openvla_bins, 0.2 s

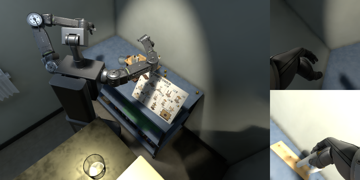R 134 -401 1546, 3 55 84, 59 -68 43, 13, tips 13 25 105, 20 50 105, 5 51 105, -8 34 48, -18 34 44. L -361 -495 1352, -3 34 94, -7 94 -34, 33, tips 12 -17 105, 20 -62 106, 6 -62 105, -9 -34 55, -18 -33 50. Base. Camera 1952, 4 -63 -78

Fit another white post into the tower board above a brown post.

112 126 97 128 126 125 0 128 128 127 128 128 128 128 128 128 128 128 128 128 128 128 128 128 128 128 128 128 102 128 128 128 128 128 128 128 128 128 128 128 128 128 128 128 128 128 128
